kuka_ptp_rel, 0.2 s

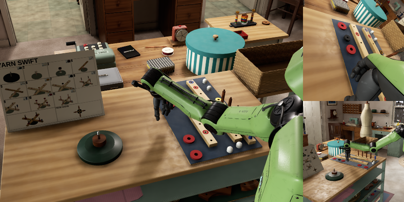R joints 39 34 61 -106 77, 514 -511 80, -7 22 -97, -22 -95 -20, 43, tips 15 18 124, 24 76 125, 6 76 125, -10 40 66. Torso joints 768. Base. Camera 209 494 947, 26 -75 -60, -94 -33 1

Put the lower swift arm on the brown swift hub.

PTP_REL {A1 -1.28, A2 1.78, A3 -1.07, A4 -1.00, A5 6.65}
GRIP(43.0)
